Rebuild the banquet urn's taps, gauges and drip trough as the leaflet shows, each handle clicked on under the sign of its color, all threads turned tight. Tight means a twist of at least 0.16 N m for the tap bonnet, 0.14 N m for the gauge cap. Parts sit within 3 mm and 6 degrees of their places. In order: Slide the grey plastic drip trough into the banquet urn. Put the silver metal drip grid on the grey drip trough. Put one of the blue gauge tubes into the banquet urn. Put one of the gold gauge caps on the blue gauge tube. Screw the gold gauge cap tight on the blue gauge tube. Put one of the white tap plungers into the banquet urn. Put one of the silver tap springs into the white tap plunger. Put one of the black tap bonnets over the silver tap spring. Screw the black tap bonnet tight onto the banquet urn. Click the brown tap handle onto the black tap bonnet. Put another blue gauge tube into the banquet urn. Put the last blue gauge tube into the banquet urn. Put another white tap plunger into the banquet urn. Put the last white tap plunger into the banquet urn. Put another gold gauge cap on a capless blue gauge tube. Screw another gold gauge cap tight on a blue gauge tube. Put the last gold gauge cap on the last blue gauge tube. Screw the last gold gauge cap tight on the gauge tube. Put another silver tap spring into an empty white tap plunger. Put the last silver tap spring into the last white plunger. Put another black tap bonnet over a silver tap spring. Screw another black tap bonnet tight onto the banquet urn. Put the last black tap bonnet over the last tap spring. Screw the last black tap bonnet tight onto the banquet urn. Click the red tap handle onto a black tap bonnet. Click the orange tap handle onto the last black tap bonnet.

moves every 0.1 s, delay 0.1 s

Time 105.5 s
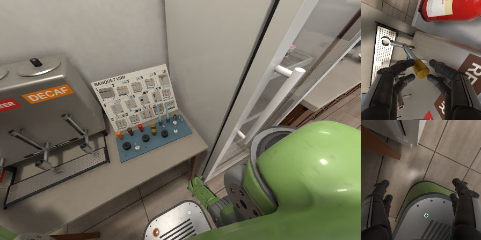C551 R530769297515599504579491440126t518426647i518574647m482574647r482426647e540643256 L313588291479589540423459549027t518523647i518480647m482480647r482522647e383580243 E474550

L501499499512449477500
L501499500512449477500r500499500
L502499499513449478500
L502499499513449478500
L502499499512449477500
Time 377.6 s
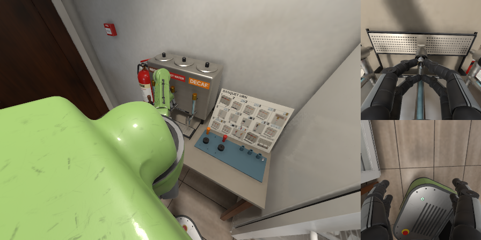C546 R570764203506599486449491415126t518426647i518574647m482574647r482426647e530638189 L476643419509599515414500551008t519511647i518487647m482495645r482508645e477602335 E558546

Lt500496498i500507497
Lt500499500i500502500m500501500r500499500
Lt500501500i500499500m500499500r500501500
Lt500502500i500499500m500498500r500502500
Lt500502500i500498500m500498500r500502500
Lt500503500i500497500m500497500r500503500
Lt500506500i500494500m500492500r500506500
Li500493500m500491501r500506501
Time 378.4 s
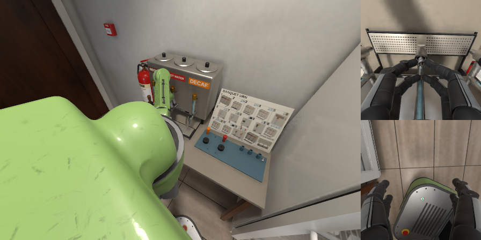C546 R570764203506599486449491415126t518426647i518574647m482574647r482426647e530638189 L476643419509599514414500551014t519516647i518485646m482491645r482512645e477602336 E558546

Lt500503499i500492500r500505501
Li500496500m500495501r500503501
L500496499t500499500i500501500m500497501
L500489499i500503500
L501480498t500502500i500501500m500497500r500503500
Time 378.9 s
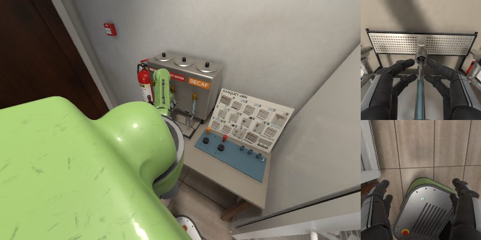C546 R570764203506599486449491415126t518426647i518574647m482574647r482426647e530638188 L477643419509599514414500551022t519518647i518480646m482483646r482517646e477602335 E558546

L506473493502500500500t500502500
L514472488504501499500m500498500
L528479480506504498500
L540488473507507497500
L546495469507508497500
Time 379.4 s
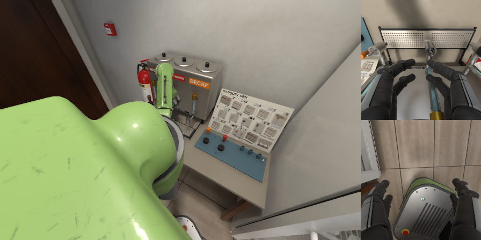C546 R570764203506599486449491415126t518426647i518574647m482574647r482426647e530638188 L485632413511597521416498553023t519520647i518480646m482480646r482520646e480600331 E558546

L547498468507509496500
L546500468506510496500
L546501468505511497500
L546502467504511498500
L546504467503511498500
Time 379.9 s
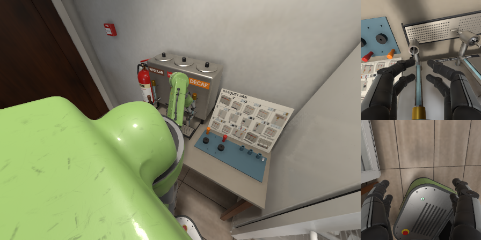C546 R570764203506599486449491415126t518426647i518574647m482574647r482426647e530638189 L509631398520593530426494567024t519520647i518480646m482480646r482520646e487610314 E558546

L546505467502511498500
L546506467502511498500
L545507468501511499500
L545508467500512499500
L545508468499512500500
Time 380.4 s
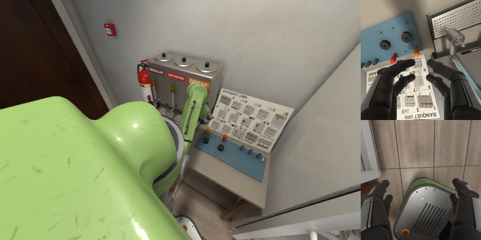C546 R570764203506599486449491415126t518426647i518574647m482574647r482426647e530638189 L533634382527591530439492579024t519520647i518480646m482480646r482520646e491615302 E558546

L545508469499512500500
L546510470499512500500
L546512472499513500500
L547513474498513501500
L547515476497512501500
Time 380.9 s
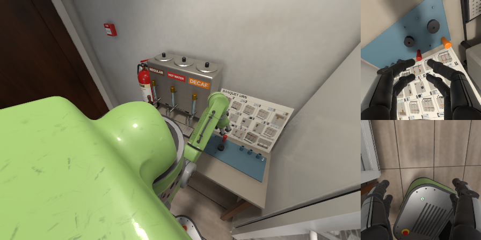C546 R570764203506599486449491415126t518426647i518574647m482574647r482426647e530638189 L558640367532592522458493591023t519520647i518480646m482480646r482520646e497617298 E558546

L547515478497512501500
L547516478498512500500
L548516479498512500500
L548516480498512500500
L548517482498512500500
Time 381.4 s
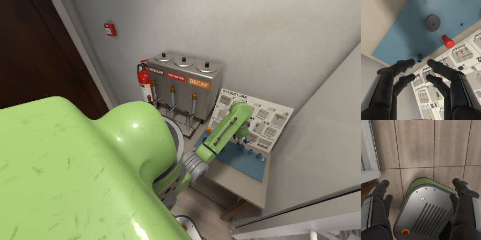C546 R570764203506599486449491415126t518426647i518574647m482574647r482426647e530638189 L583649356533594510479497598024t519520647i518480646m482480646r482520646e508617300 E558546

L548518482498512500500
L548518483499512500500
L548518484499511499500
L546518485499511498500
L543518485500510498500
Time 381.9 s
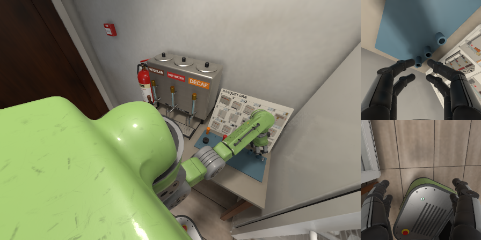C546 R570764203506599486449491415126t518426647i518574647m482574647r482426647e530638189 L609659346533594500500500600024t519520647i518480646m482480646r482520646e523614304 E558546

L536516488500507498500
L528514490500504499500
L519510493500502499500
L511507496
L505503499
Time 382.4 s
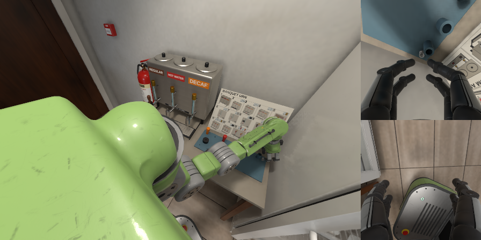C546 R570764203506599486449491415126t518426647i518574647m482574647r482426647e529638189 L624666341533594496510501599024t519520647i518480646m482480646r482520646e535610306 E558546

Le500506499
hold
hold
L499505500t500499500i500501500m500501500r500499500
L499512499t500496499i500505499m500504499r500496499
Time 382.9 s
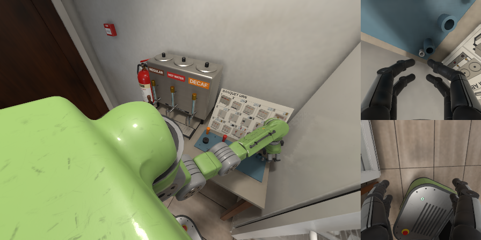C546 R570764203506599486449491415126t518426647i518574647m482574647r482426647e530638189 L625667341534594496510500600023t519520647i518480646m482480646r482520646e536610306 E558546

L499516499500500499500t500499500i500501500m500501500r500499500
L499515500t500497499i500504499m500504499r500497499
L499512500t500501501i500499501m500499501r500501501
L499508500
hold
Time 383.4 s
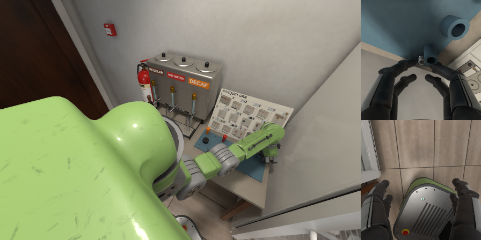C546 R570764203506599486449491415126t518426647i518574647m482574647r482426647e530638189 L625674341535594496510500600018t519518647i518483646m482483646r482518646e536612306 E558546

Li500499500
L499499499
Lt500496500i500503500m500503500r500497500
Lt500494500i500505500m500505500r500495500
Lt500494500i500505500m500505500r500495500
Lt500494500i500505500m500505500r500495500
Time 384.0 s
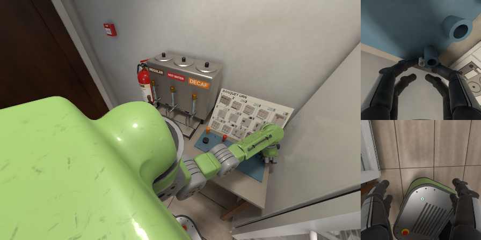C546 R570764203506599486449491415126t518426647i518574647m482574647r482426647e530638189 L625675341535594496510500600015t519515647i518484647m482484647r482517647e536613306 E558546

Lt500499499i500505500m500505500r500495500
Lt500496498i500505498m500504498r500496498
Lt500495498i500506497m500504498r500497498
L499493500t500493498i500506497m500504498r500497498
L499487500
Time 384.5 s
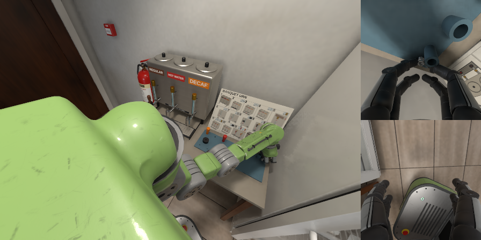C546 R570764203506599486449491415126t518426647i518574647m482574647r482426647e530638189 L625675341535594496510500600009t519513647i518487647m482491645r482509645e536613306 E558546

L499481500
L499479499
L499481499
L499487499
L499493500
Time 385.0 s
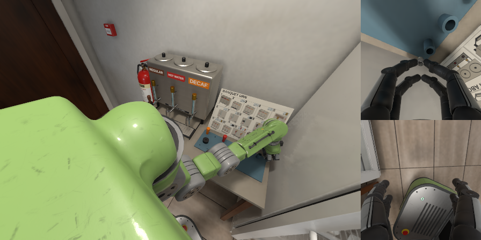C546 R570764203506599486449491415126t518426647i518574647m482574647r482426647e530638189 L625667341535594496510500600009t519511647i518486647m482493645r482508645e536611305 E558546

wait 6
L499499500
hold
hold
L492495503
L484490507501499500500
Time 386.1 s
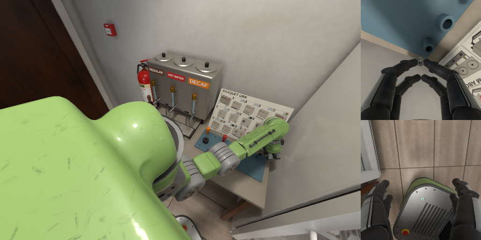C546 R570764203506599486449491415126t518426647i518574647m482574647r482426647e530638189 L625665341535594496510500600009t519511647i518486647m482493645r482508645e536610306 E558546

L475485512500495500500
L469484515500492501500
L462483518500489501500
L457483521500487500500e474510499
L454484523500486500500i500508498r500498500e474510500
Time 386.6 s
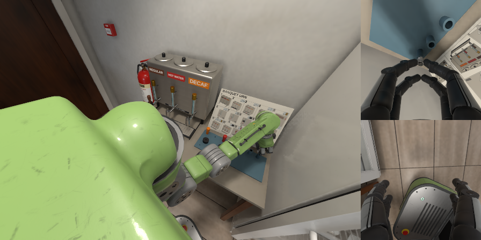C546 R570764203506599486449491415126t518426647i518574647m482574647r482426647e530638189 L612658347535594501499500600009t519511647i518486647m482493645r482508645e527613305 E558546

L453485523499486501500i500508497m500501499
L453486523499485501500i500509497m500502499
L452486523500485501500r500498499
L452487524500485500500
L452487524500485500500
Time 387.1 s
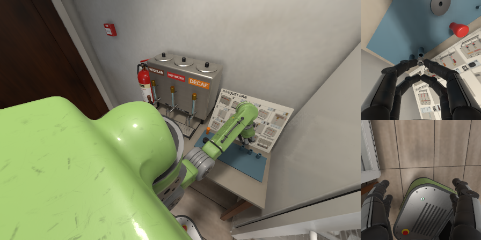C546 R570764203506599486449491415126t518426647i518574647m482574647r482426647e530638189 L588651359534594509474500596009t519511647i518487647m482493644r482508645e513617304 E558546

L452487524500485501500
L453487523500486501500
L453487523500486501500
L452487523499485500500
L452487524499485500500
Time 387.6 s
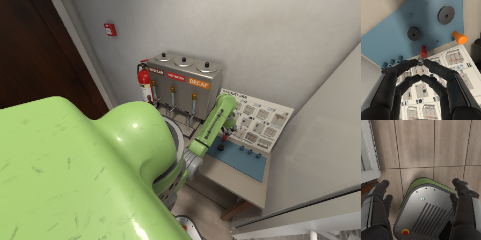C546 R570764203506599486449491415126t518426647i518574647m482574647r482426647e530638189 L561644373530594518448500585009t519512647i518487647m482493644r482507645e501616304 E558546

L453488524500485500500
L453488524500485501500
L453487523500485501500i500508497m500501500r500499500
L453486522500486501500t500495498i500507497m500500501r500500501
L453486522500486501500
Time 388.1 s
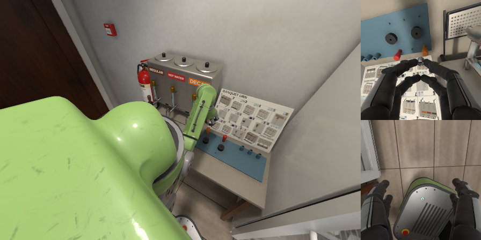C546 R570764203506599486449491415126t518426647i518574647m482574647r482426647e530638189 L539638385525594524429501570009t519512647i518487647m482493644r482507645e495614306 E558546

L455486521500487501500i500507498
L458488520500488501500m500500499r500500499
L465491517501491501500
L472493514501494501500
L480495510
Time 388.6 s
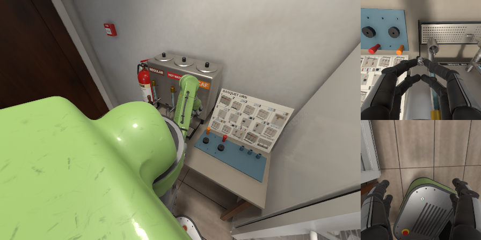C546 R570764203506599486449491415126t518426647i518574647m482574647r482426647e530638189 L516632395519594529415501553009t519511647i518486647m482493645r482508645e490610311 E558546

L487497506
L494498502
L498498500
hold
hold
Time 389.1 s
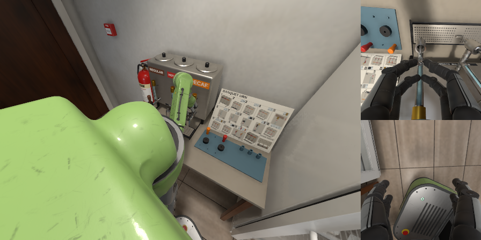C546 R570764203506599486449491415126t518426647i518574647m482574647r482426647e530638189 L510631399517594529414500551009t519511647i518486647m482493644r482508645e488609313 E558546

hold
hold
hold
L500499498
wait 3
L500505499
L500510499
L500511498
L500509499
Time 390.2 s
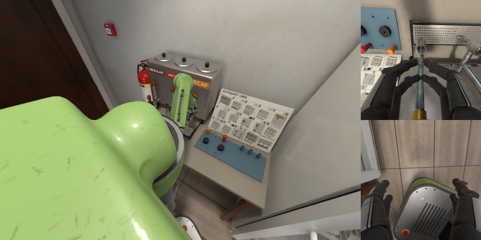C546 R570764203506599486449491415126t518426647i518574647m482574647r482426647e530638189 L511633399518594529414500551009t519511647i518486647m482493644r482508645e488610313 E558546

L500508499
L499507499
L499504498
hold
hold
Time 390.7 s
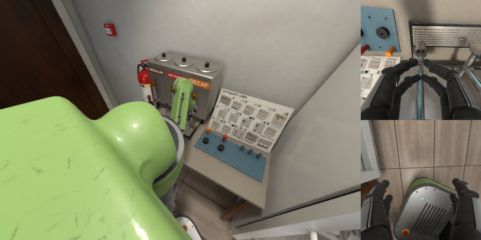C546 R570764203506599486449491415126t518426647i518574647m482574647r482426647e530638189 L511638399518594529414500551009t519511647i518486647m482493644r482508645e488612312 E558546

hold
L500506499
L500512499
L499513499t500496499i500508497
L499509499
Le500508499
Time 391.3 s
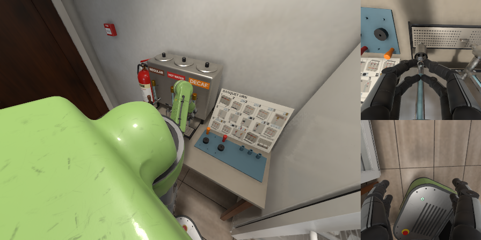C546 R570764203506599486449491415126t518426647i518574647m482574647r482426647e530638189 L511642399517594529414500551009t519512647i518486647m482493644r482508645e488614311 E558546

L500501498
hold
hold
Lt500497499i500503499
Lt500499500i500499500
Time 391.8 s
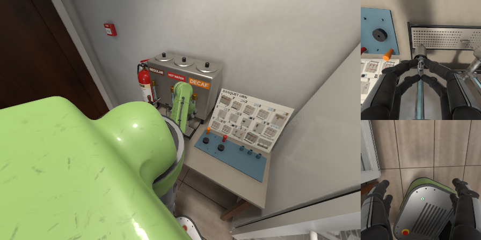C546 R570764203506599486449491415126t518426647i518574647m482574647r482426647e530638189 L510643398517594530414500551009t519513648i518488646m482493644r482508645e488616310 E558546

Lt500501500m500499500r500501500
Lt500502500i500498500m500498500r500502500
Lt500502499i500497500m500497500r500503500
Lt500503499i500496500m500496500r500504500
Lt500506499i500492501m500494501r500506501
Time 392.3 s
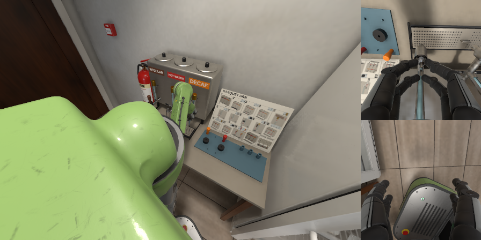C546 R570764203506599486449491415126t518426647i518574647m482574647r482426647e530638189 L510643398517594529414500551012t519515648i518487646m482491644r482510645e488616311 E558546

Lt500504499i500491501m500494501r500506501
Lt500501500i500490502m500495502r500505502
Li500492501m500496501
L500494499t500499500i500501500r500502501
L500485499i500504500
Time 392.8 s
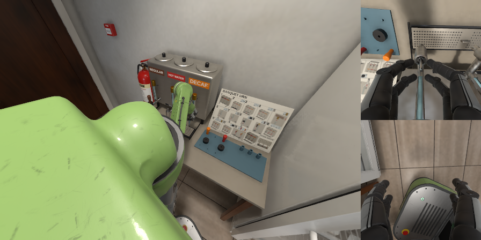C546 R570764203506599486449491415126t518426647i518574647m482574647r482426647e530638189 L510643398517594529414500551025t519519647i518477647m482484646r482517646e488616310 E558546

L500478497501499501500t500505500i500499500m500493501r500507500
L502476493503497503500t500511500i500492500m500488501r500512500
L508484483504497505500
L517496470505497507500
L524511464502498506500
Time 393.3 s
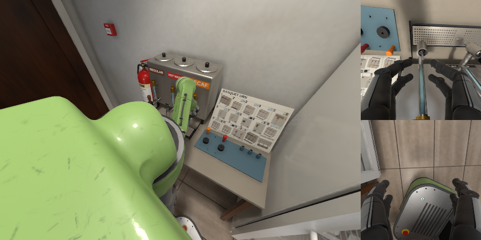C546 R570764203506599486449491415126t518426647i518574647m482574647r482426647e530638189 L512634395513593533413495548038t519528647i518474647m482474647r482527647e489613308 E558546

L529523467497500502500
L531533474493502499500
L530540480490503499500
L529542484489502499500
L528541486489501500500
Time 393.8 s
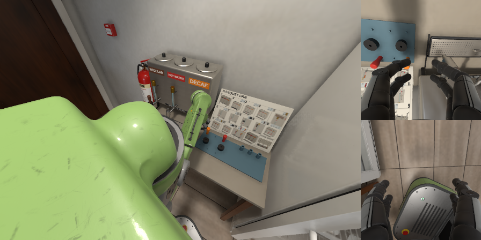C546 R570764203506599486449491415126t518426647i518574647m482574647r482426647e530638189 L526647381509596528413493549042t519529647i518471647m482471647r482529647e492618299 E558546

L524537488491501500500
L519530490494501500500
L514522492497500500500
L509515494
L505508497500500500500
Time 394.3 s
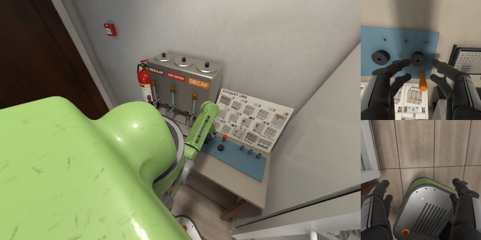C546 R570764203506599486449491415126t518426647i518574647m482574647r482426647e530638189 L538665375508599514414500551042t519529647i518471647m482471647r482529647e496621300 E558546

hold
hold
Le501504502
hold
hold
